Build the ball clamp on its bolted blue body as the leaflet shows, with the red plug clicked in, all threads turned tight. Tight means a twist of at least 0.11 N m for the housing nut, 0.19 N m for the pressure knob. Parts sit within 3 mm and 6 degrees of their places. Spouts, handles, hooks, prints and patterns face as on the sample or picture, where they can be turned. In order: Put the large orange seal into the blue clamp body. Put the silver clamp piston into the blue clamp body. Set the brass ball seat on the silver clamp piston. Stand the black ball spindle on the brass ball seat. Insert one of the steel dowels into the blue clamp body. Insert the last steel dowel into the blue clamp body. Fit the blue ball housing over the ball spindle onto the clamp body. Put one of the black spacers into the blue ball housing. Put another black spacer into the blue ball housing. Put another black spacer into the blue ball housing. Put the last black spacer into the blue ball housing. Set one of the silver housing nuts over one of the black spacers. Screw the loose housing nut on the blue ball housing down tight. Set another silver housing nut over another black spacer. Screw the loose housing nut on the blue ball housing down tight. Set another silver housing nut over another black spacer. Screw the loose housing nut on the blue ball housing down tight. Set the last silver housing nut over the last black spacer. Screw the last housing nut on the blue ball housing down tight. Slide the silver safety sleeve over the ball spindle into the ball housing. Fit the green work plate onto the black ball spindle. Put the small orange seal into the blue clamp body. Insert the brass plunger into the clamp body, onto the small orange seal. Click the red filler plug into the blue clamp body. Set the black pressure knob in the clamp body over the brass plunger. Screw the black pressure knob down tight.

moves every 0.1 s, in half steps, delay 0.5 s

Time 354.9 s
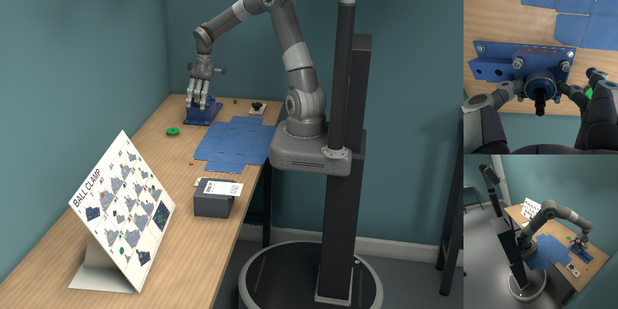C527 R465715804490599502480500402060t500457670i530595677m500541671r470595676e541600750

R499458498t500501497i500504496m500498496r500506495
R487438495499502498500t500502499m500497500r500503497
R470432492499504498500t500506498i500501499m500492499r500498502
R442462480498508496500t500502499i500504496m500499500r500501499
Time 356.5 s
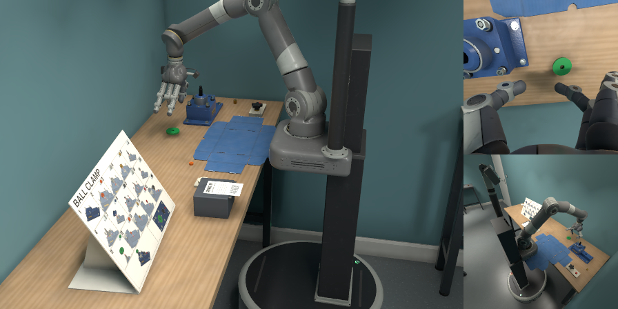C527 R440712776498600502461500408054t500460665i530621660m500538668r470622660e526602743

hold
R500500500
hold
hold
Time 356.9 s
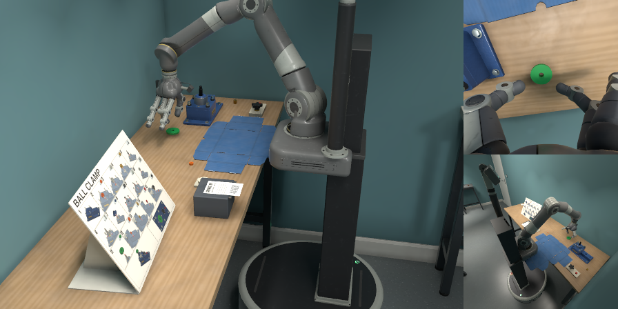C527 R437722764500600500456500410058t500458666i530624657m500539668r470625657e520604741

R500516500
R500534500
R500540500
R500536500
R500530500
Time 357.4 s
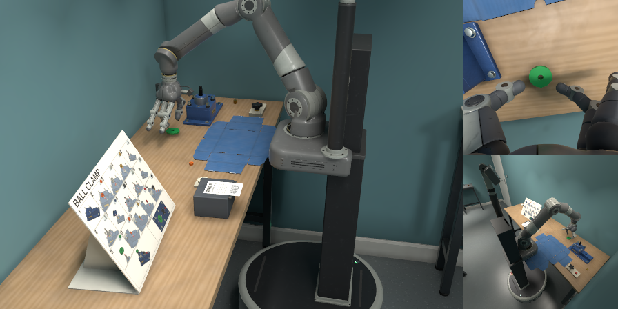C527 R437724764500600500456500410058t500458666i530624657m500539668r470625657e519605742

R500526500
R500514500
R500504500
hold
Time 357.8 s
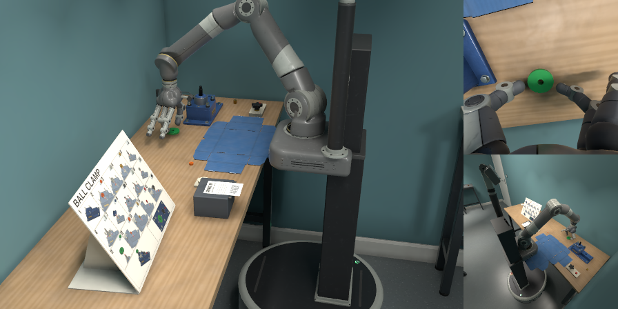C527 R437731764500600500456500410058t500458666i530624657m500539668r470625657e517607743

hold
hold
R500506500t500504494m500495492
R500510500t500505492
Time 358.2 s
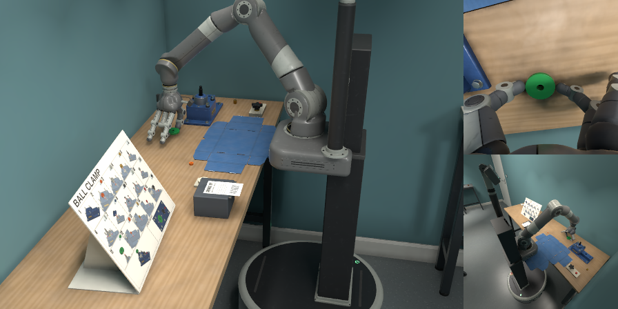C527 R437735763500600500456500410058t500458666i530624657m500539668r470625657e515609745

Rm500496494
Rt500503500m500498501
Rt500503504i500495504m500492501r500495504
Rt500507503i500493506m500485498r500493506
Rt500508501i500492506m500484496r500493506
Rt500510497i500492506m500485493r500492506
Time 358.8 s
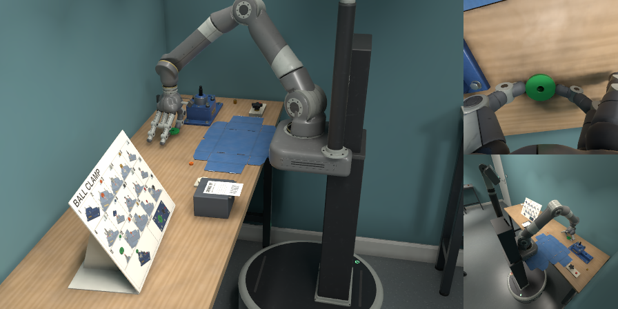C527 R437737764500600500456500410051t500461661i530624657m500536661r470625657e515609745

Rt500511496i500492506r500492506
Ri500492505r500492506
Ri500492505r500492505
Rt500510496i500492505r500492505
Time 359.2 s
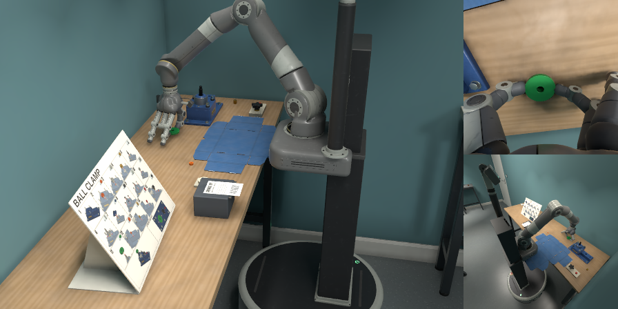C527 R437737763500600500456500410049t500461663i530620661m500534663r470620661e515609745

R501498502i500492505r500492505
R502482504i500492505r500492505
R502462504i500492505r500492505
R504440505i500491504r500493504
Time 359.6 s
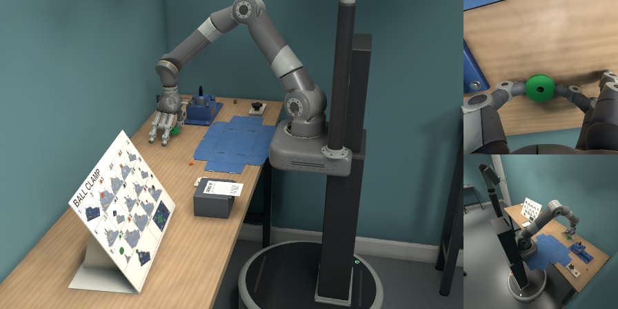C527 R437737763500600500456500410048t500462662i530611667m500533661r470612667e515609745

R508424512
R516420526i500494503m500486495
R526422537
R537430551
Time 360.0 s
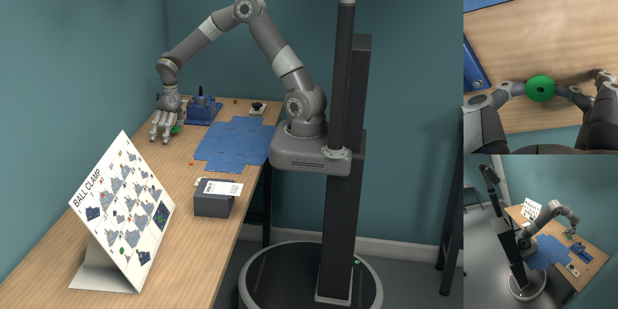C527 R437734764500600499456499410048t500462662i530604672m500534661r470604672e516609745

R544436561
R548444570
R551450571
R551450571
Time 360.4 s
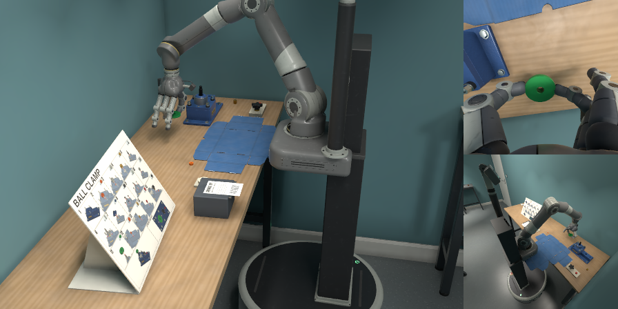C527 R440718768500600500456500410048t500462661i530596676m500534661r470599675e522603741

R549450572
R548452570
R546460567
R538484553
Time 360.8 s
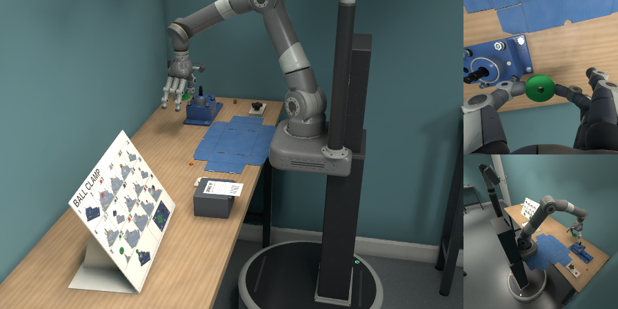C527 R450704782500600500456500410048t500462661i530595677m500534661r470599675e531598740

R526510537
R511524519
R503526507
R500516500
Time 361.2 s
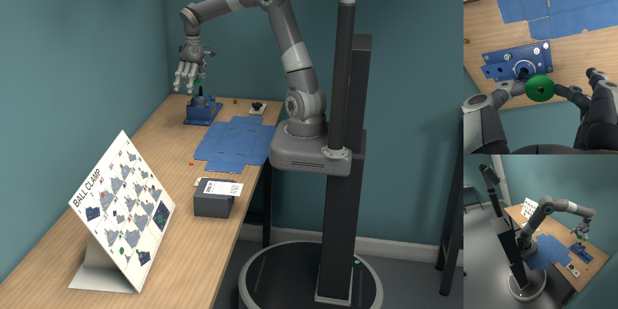C527 R461694797500600500456500410048t500462661i530594677m500534661r470599675e537597741

hold
R502500499
hold
hold
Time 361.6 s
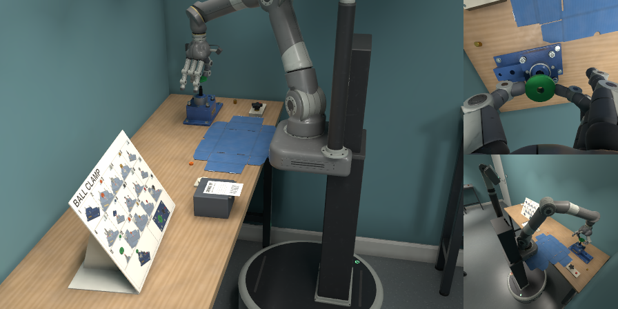C527 R465696804500600500456500410048t500462661i530594677m500534661r470599675e539597744

hold
R500502500
R502506499499500498500
R504508498497500497500
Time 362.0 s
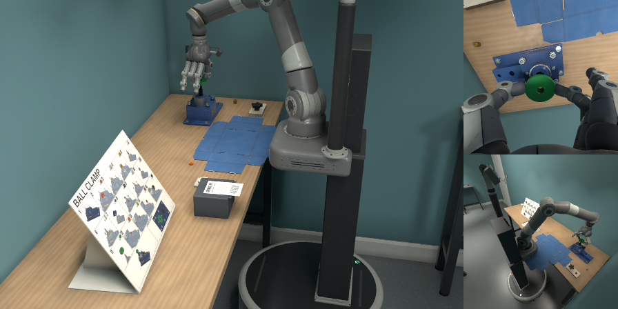C527 R465697804500600500456500410048t500462661i530594677m500534661r470599675e538598745

R502508499
R500508500
R498506501
R496506502
R496506502
R500504500
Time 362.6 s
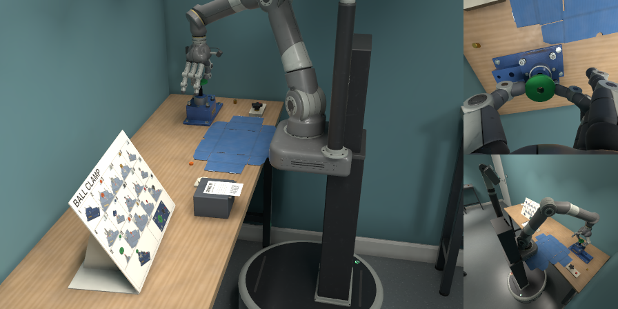C527 R466698804501600499456499410048t500462661i530594677m500534661r470599675e538598745

R502504499
hold
hold
hold
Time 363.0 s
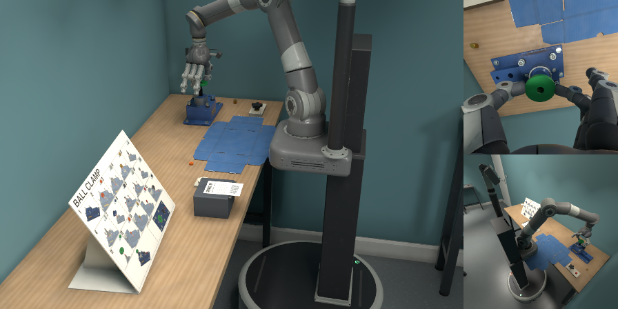C527 R465700804501600498456499410048t500462661i530594677m500534661r470599675e537599746

R502510499t500511496m500484495r500499500
R502516499t500512496
R500520500r500498500
R500522500r500497501
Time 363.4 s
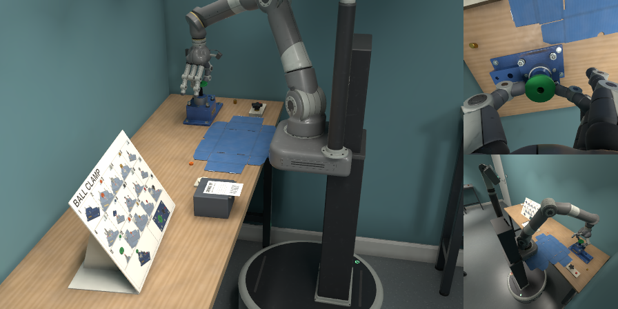C527 R465701804501600499456499410048t500462661i530594677m500534661r470599675e537599746

R500524500
R502522499
R499518498
R499516498
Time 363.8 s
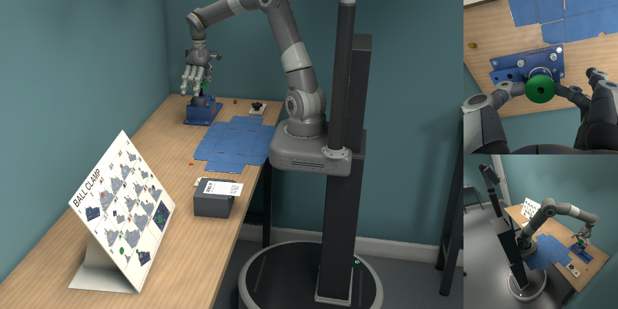C527 R466702804501600499456499410047t500463660i530594677m500534661r470598675e537599747

hold
hold
hold
R500510500
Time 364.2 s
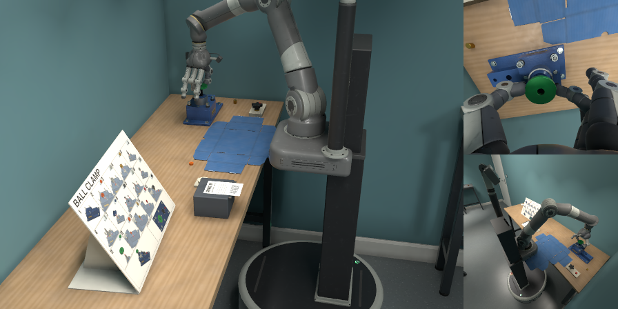C527 R466704804501600499456499410047t500463660i530594677m500534660r470595676e537600747

R498504501
R498500501
R498496501
hold
Rt500508498m500487496
R500498500t500502499m500495499
Rt500499501m500500501
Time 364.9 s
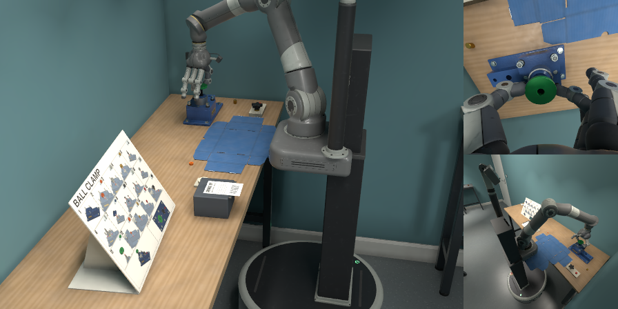C527 R466704804501600499456499410047t500463660i530594677m500534660r470595676e537600747

R500496500t500498503m500502503
Rt500497505m500503506
R500498500t500496507m500503507
R500498500t500496507i500515492m500505508r500514492
Rt500497504i500522487m500504505r500517491
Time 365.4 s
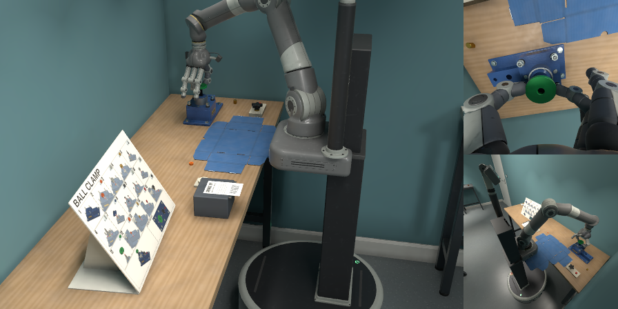C527 R465704804501600498456499410048t500463661i530594677m500534662r470595676e537600747

Ri500523486r500517490
Ri500516489r500515490
Ri500510492r500513490
Ri500505495r500511492
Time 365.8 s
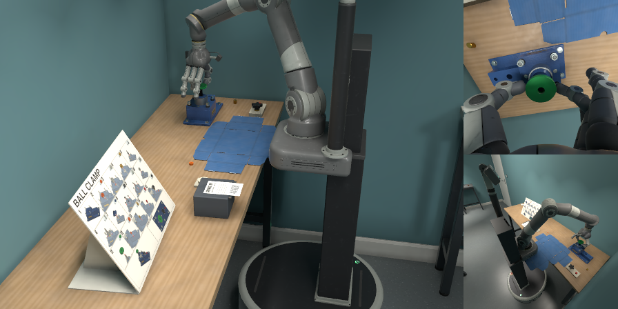C527 R465703804501600498456499410055t500460665i530594677m500538667r470595676e537600747

Rt500499500i500503497
R499496498i500505496
R499480498i500503497r500501499
R500460496t500502498i500504496m500496494
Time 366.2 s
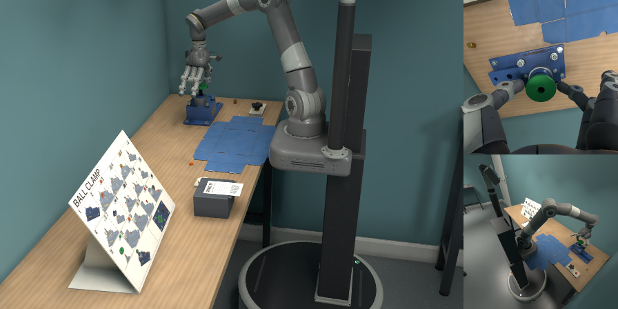C527 R465703804501600498456499410063t500456670i530619662m500542672r470613666e537600747

R501450478500504500500t500509492m500488488
R498452453500508500500t500512488
R495478423500510500500m500490493
R495506403500512500500m500492498
